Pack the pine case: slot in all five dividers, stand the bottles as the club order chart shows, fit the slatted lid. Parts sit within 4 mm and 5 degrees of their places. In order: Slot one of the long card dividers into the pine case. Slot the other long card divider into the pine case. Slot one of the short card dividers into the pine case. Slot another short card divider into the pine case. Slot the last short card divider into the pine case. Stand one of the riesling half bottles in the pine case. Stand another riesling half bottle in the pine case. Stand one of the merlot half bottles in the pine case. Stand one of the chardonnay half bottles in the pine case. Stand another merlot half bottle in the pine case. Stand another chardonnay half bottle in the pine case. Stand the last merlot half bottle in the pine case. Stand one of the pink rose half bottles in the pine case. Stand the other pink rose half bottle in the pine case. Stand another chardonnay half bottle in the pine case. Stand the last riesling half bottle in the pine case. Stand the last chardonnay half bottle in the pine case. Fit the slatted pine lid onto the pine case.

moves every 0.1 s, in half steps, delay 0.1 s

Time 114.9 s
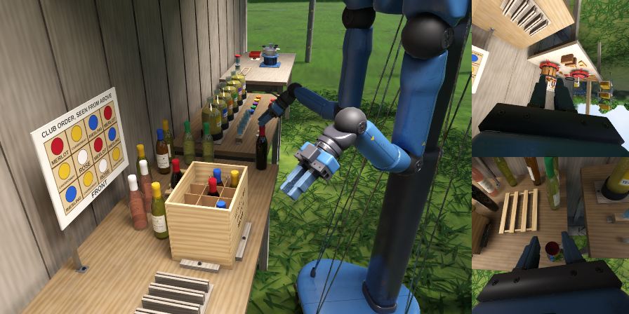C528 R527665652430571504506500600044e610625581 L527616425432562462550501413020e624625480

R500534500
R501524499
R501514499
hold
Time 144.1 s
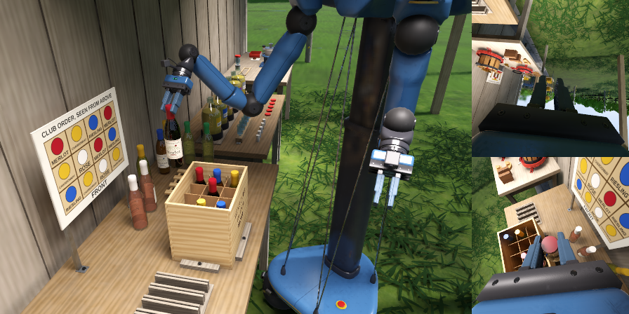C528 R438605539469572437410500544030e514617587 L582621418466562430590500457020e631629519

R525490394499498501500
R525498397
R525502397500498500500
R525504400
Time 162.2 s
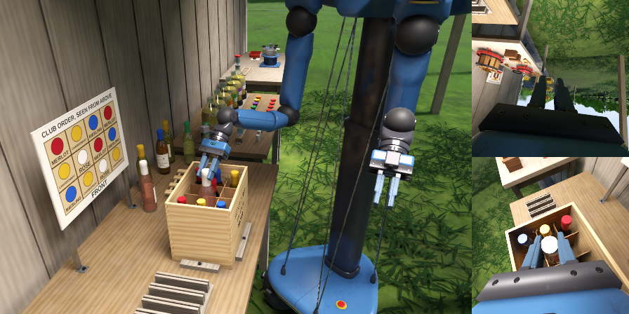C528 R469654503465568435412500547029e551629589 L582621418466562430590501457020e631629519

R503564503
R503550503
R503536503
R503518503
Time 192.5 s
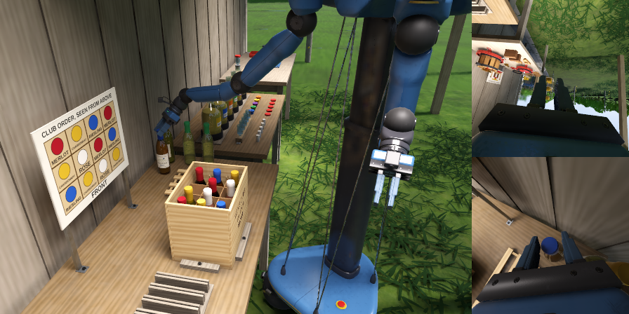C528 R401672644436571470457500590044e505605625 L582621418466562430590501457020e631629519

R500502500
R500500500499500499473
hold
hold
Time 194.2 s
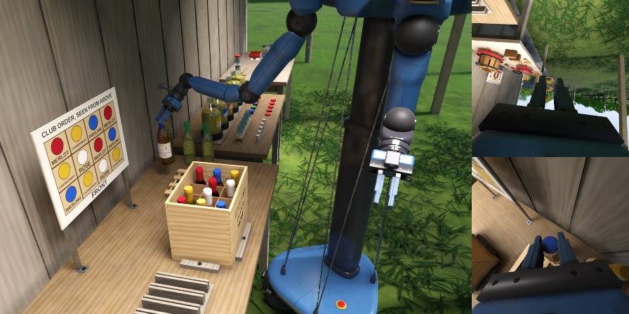C528 R408650628442572462446500584030e514614618 L583621418466562430590500457020e631629519

R536438417500484503500
R536438417500484503500
R536436417499484504500
R539436417497486503500
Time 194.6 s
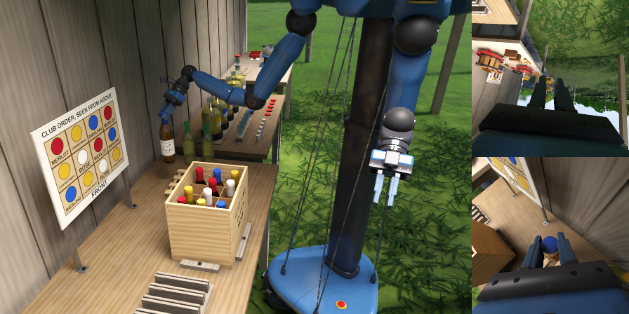C528 R416637610446572456436500577030e519619611 L582621418466562430590500457020e631629519

R539434417499486501500
R539436417500484503500
R538436416500484503500
R538438416500484503500
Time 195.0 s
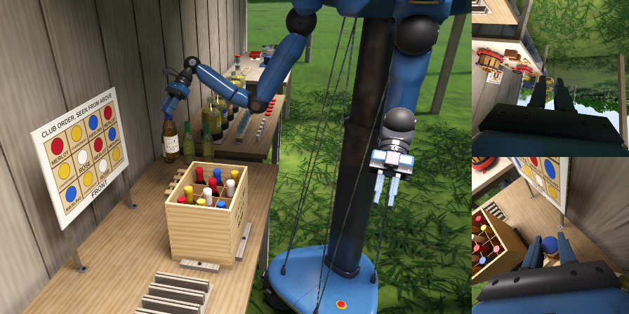C528 R425625592452572450428500570030e521621605 L582621418466562430590500457020e631629519

R539438417500484503500
R539440417497486503500
R540442413497486503500
R542448411499484501500
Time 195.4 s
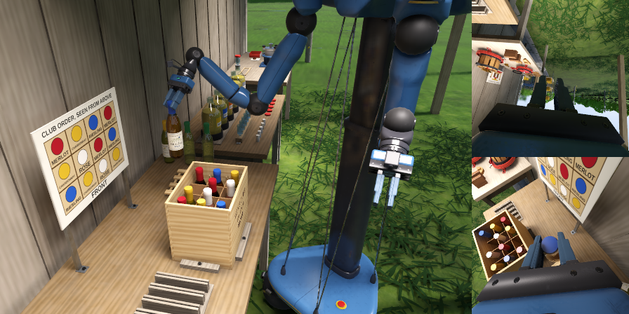C528 R433613574457571445421500562030e521621600 L582621418466562430590500457020e631629519

R543456410500486503500
R543464407500486503500
R545474406499486501500
R545482406499488501500
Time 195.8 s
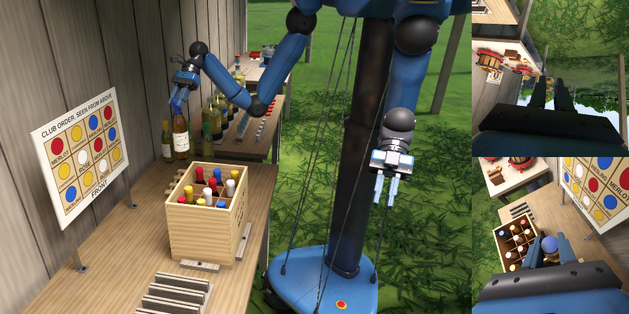C528 R441606556462572441416500554030e520620593 L582621418466562430590500457020e631629519

R545490409499488501500
R542496414500490500500
R536498425500492500500
R532498438500492500500
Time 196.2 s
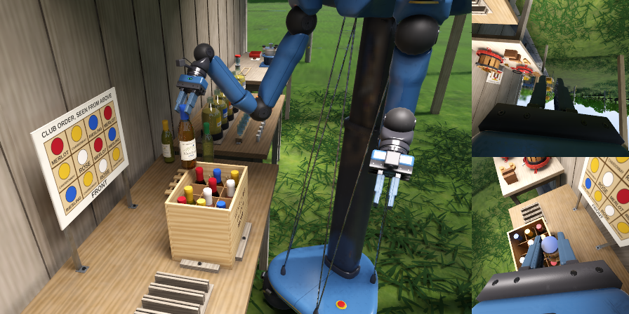C528 R452604533468571438411500546030e522621585 L582621418466562430590500457020e631629519

R524500456499494501500
R517498472499496501500
R509496486
R504494496
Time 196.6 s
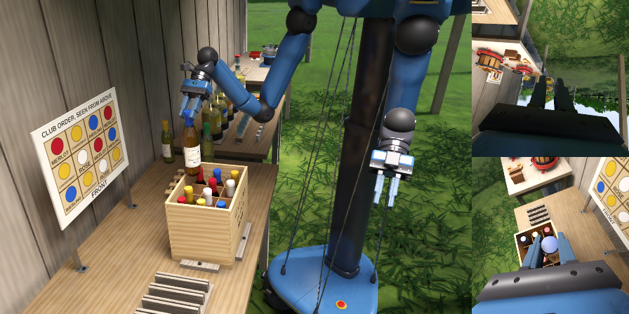C528 R456605524470571436409499542030e525622582 L582621418466562430590500457020e631629519

hold
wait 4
R504494501
hold
hold
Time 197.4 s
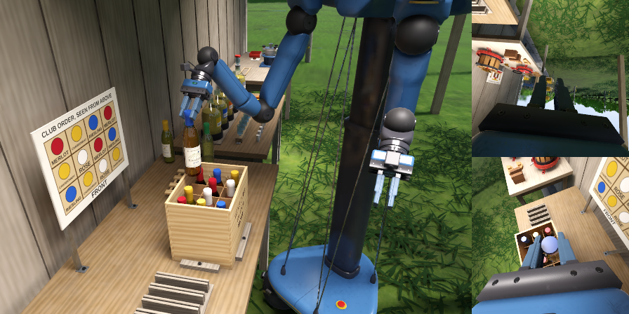C528 R456605524470571436409499542030e525622581 L582621418466562430590501457020e631629519

hold
R503518500499500499500
R503542500
R504556501
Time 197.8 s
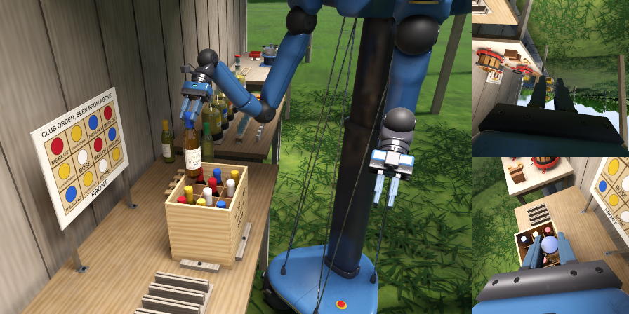C528 R456608523470571436409500542030e526622582 L582621418466562430590500457020e631629519

R503558503
R503550503501500499500
R503538503
R504534501
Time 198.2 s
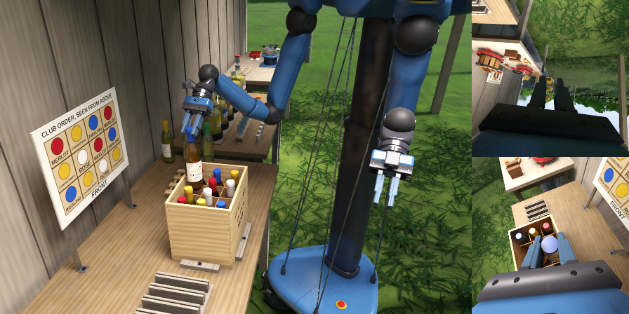C528 R456621524470571436409500542030e534625585 L582621418466562430590501457020e631629519

R503538500
R503554503
R503570503
R503586503
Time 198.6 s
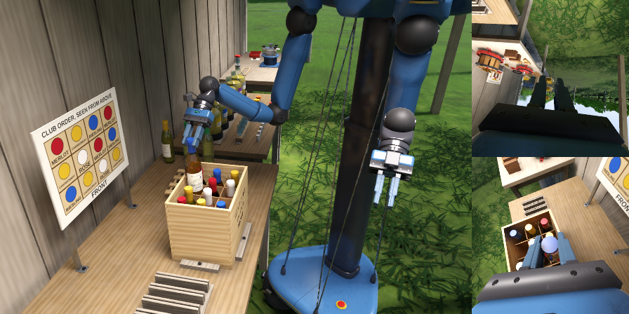C528 R456633523470571436409500542030e539627587 L582621418466562430590501457020e631629519

R503594503
R503596503
R503592503
R504580501
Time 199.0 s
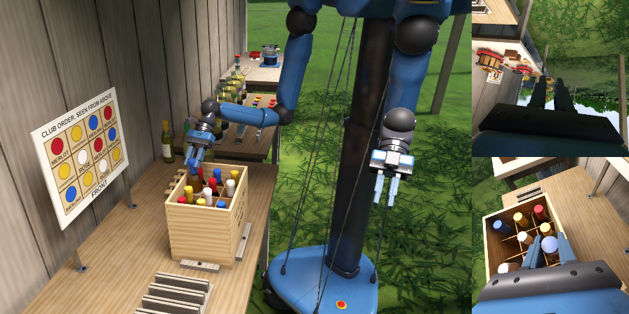C528 R456654523470571436409500542030e546629590 L582621418466562430590501457020e631629519

R504564501
R503544503
R503530503
R501514501
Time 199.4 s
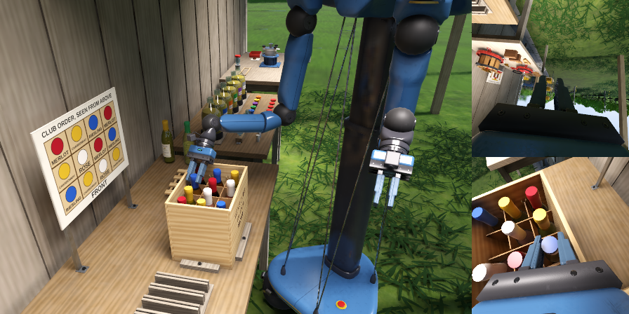C528 R456669523470571436409500542030e548629591 L582621418466562430590500457020e631629519

R501506501500500500510
R501500501500500500505
hold
hold
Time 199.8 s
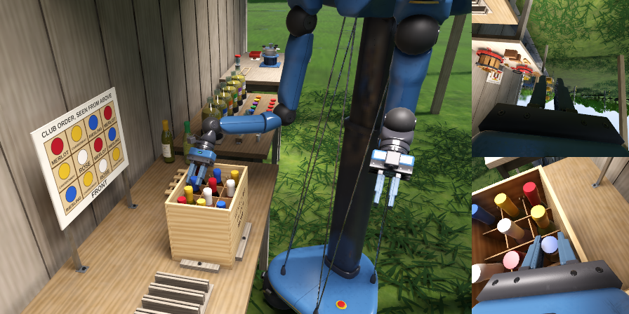C528 R456670523471571436409500542030e548629590 L582621418466562430590501457020e631629519

hold
hold
hold
hold
hold
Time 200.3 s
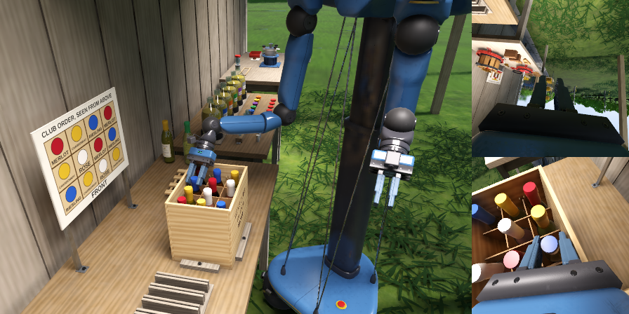C528 R457670524471571436409500542035e548629591 L583621418466562430590501457020e631629519

hold
hold
R500500500
hold
R499500499
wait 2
R500476500
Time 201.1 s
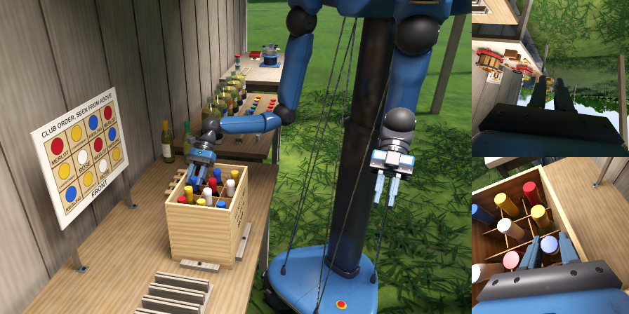C528 R456671523471571436409500542035e548629590 L583621418466562430590501457020e631629519

R501454501
R501448501
R500454503
R496466510500502500500
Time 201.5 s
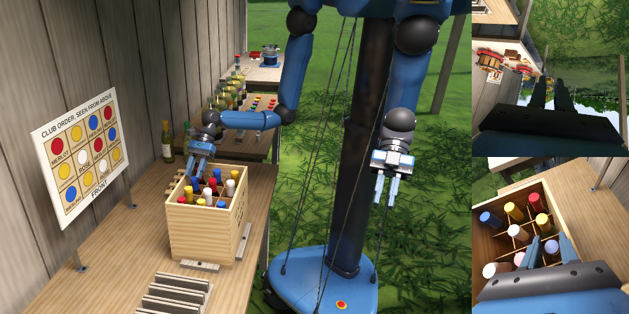C528 R457661524471571436409500542035e548629590 L583621418466562430590501457020e631629519

R490478521500504500509
R481488546500510500500
R472492572500516500500
R468498590500520500500
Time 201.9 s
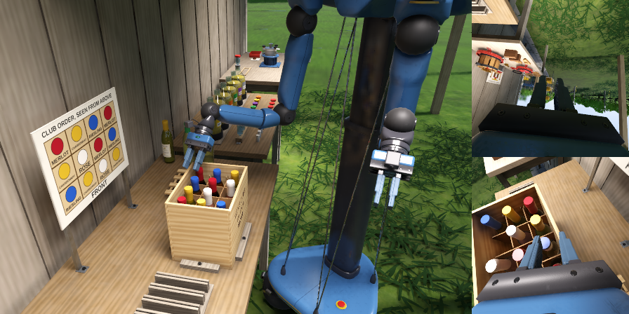C528 R453657531467571438412500547035e548629591 L583621418466562430590501457020e631629519

R465500599500522500500
R464502603500524500500
R462502604500524500500
R461504603500524500500
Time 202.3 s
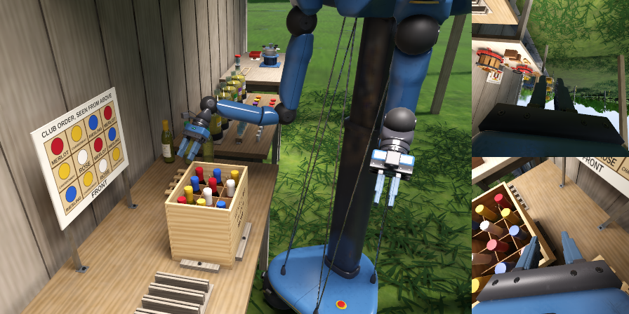C528 R445657554457571444421501562044e549629594 L583621418466562430590501457020e631629519

R462504601501524501500
R462502601503522500500
R464502603501522499500
R464502603500524500500
